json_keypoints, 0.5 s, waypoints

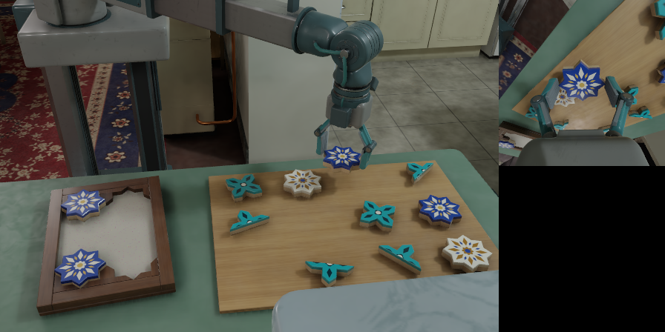R 571 551 65, 0 0 -100, 64 77 0, 78. Camera 1363 269 637, -80 10 -59, 13 99 0
{"arm": {"points": [571.0, 550.7, 185.4, 539.5, 512.9, 65.6, 601.7, 588.1, 65.2]}}

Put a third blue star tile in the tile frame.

{"arm": {"points": [584.8, 340.1, 193.2, 556.4, 306.0, 73.4, 612.3, 373.6, 73.1]}}
